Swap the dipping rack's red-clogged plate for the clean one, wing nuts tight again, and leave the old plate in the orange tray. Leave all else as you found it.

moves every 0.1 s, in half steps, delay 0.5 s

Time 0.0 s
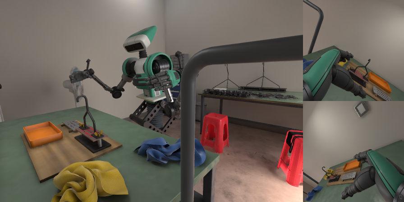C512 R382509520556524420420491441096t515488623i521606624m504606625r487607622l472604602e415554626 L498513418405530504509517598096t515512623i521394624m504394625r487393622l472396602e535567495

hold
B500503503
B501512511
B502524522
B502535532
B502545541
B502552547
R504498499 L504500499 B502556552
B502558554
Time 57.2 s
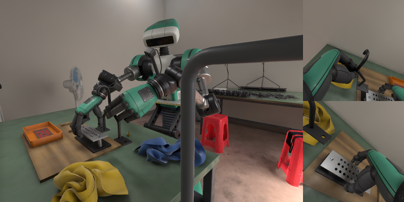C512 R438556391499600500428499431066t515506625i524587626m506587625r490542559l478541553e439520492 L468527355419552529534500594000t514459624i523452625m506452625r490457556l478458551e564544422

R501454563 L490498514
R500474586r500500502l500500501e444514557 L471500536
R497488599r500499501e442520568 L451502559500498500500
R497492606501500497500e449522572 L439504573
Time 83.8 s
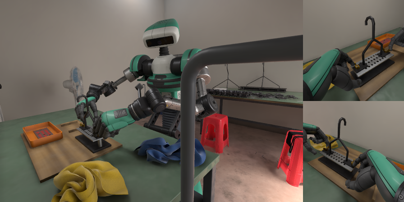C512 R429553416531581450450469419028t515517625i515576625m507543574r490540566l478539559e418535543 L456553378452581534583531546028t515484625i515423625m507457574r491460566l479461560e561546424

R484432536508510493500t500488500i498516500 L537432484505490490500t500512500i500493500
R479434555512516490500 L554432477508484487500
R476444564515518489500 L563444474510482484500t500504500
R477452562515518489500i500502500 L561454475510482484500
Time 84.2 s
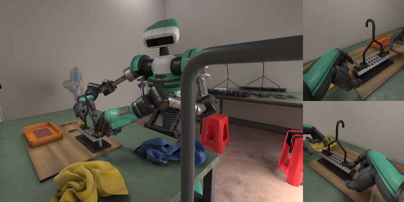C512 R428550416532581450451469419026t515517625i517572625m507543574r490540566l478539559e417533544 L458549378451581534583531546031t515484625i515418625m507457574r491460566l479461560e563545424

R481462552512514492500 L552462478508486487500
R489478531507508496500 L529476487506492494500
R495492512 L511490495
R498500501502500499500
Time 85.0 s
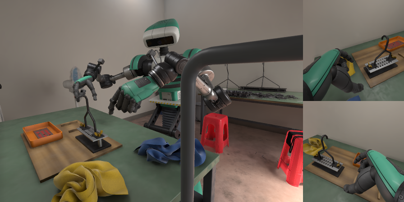C512 R421530434532584456435485426047t515504625i515589625m507543574r490540566l478539559e412521554 L476530371457584534577514562047t515496625i515411625m507457574r491460566l479461560e571535416

hold
hold
hold
hold
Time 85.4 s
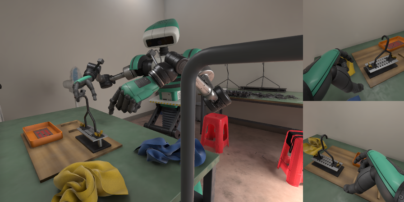C512 R421531434532584456435486426047t515504625i515589625m507543574r490540566l478539559e412521554 L476530371457584534577514562047t515496625i515411625m507457574r491460566l479461560e571535416

hold
hold
hold
hold
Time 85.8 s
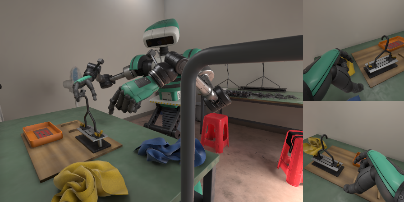C512 R421531434532584456435486426047t515504625i515589625m507543574r490540566l478539559e412521554 L476530371457584534577514562047t515496625i515411625m507457574r491460566l479461560e571535416

hold
hold
hold
hold
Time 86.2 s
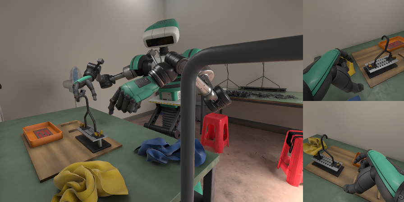C512 R421531434532584456435486426047t515504625i515589625m507543574r490540566l478539559e412521554 L476530371457584534577514562047t515496625i515411625m507457574r491460566l479461560e571535416

done
